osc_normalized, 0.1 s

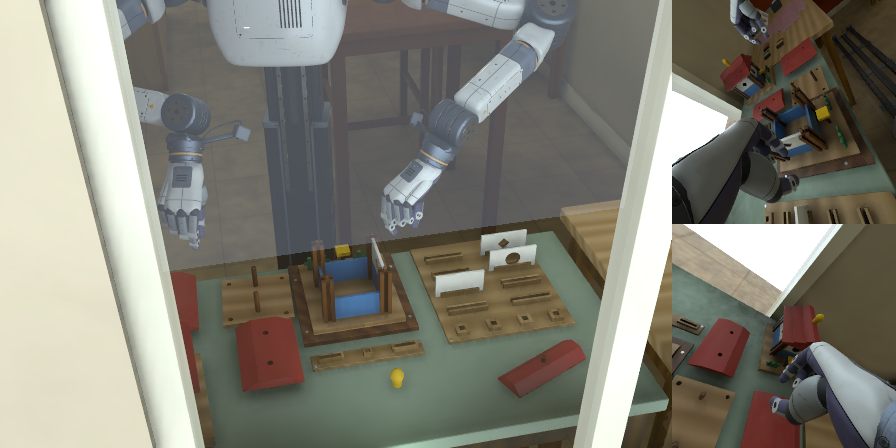R 547 -107 200, 0 0 -100, 100 0 0, 11, tips 15 28 125, 15 65 125, 6 43 74, -10 40 66, -21 39 59. L 430 269 147, 4 4 -100, -52 86 1, 17, tips 15 -25 125, 16 -69 126, 6 -43 75, -10 -40 66, -21 -39 60. Base. Camera 1729 257 1066, -81 -8 -57, -6 100 -4

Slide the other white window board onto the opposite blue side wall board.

[0.000, 0.000, 0.000, 0.000, 0.000, 0.000, 0.77, 0.000, 0.000, 0.000, 0.000, 0.000, 0.000, 0.000, 0.000, 0.000, 0.000, 0.000, 0.000, 0.000, 0.000, 0.000, -0.036, 0.064, -0.021, -0.008, 0.005, 0.106, 0.67, 0.000, 0.000, 0.000, 0.000, 0.000, 0.000, 0.000, 0.000, 0.000, 0.000, 0.000, 0.000, 0.000, 0.000, 0.000, 0.000, 0.000, 0.000]
